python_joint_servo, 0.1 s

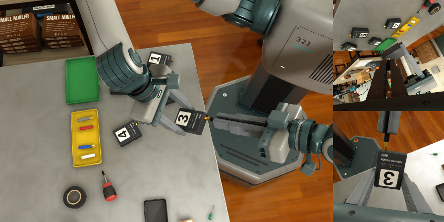R joints -31 118 42 120 143 -69 -53, 428 -257 1021, -14 50 -85, 99 7 -13, 54. L joints 147 9 -134 128 -86 -21 -165, 413 -173 1070, 0 -86 -50, 96 -14 23, 9. Torso joints 573. Camera 705 -176 1750, -35 -17 -92, -42 91 0
right.servo_j([-0.544, 2.067, 0.727, 2.098, 2.495, -1.210, -0.923])
right.gripper.move(0.054)
left.servo_j([2.565, 0.154, -2.345, 2.228, -1.501, -0.366, -2.879])
left.gripper.move(0.009)
torso.move(0.573)

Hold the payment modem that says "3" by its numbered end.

right.servo_j([-0.546, 2.066, 0.726, 2.097, 2.493, -1.213, -0.928])
right.gripper.move(0.044)
left.servo_j([2.532, 0.185, -2.304, 2.230, -1.491, -0.309, -2.768])
left.gripper.move(0.024)
torso.move(0.574)
